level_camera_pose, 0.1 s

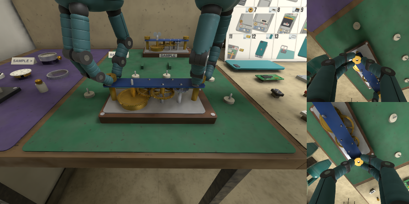R 79 91 202, 0 100 0, 47 0 88, 12, tips 0 -15 145, 12 14 146, -12 13 146. L -76 91 207, 0 100 -1, 56 1 83, 12, tips 0 15 145, 12 -14 146, -12 -14 146. Base. Head 0 37. Camera 166, 0 60 80, 100 0 0
R520523300500600500547500588012t500500500i500500500m500500500 L481523302500600499556501583012t500500500i500500500m500500500 B500500500 E500500

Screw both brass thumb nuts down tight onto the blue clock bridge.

R519523301500600500581500559000t500513495i500492497m500492497 L481523301501600499588500547000t500487494i500508497m500509497
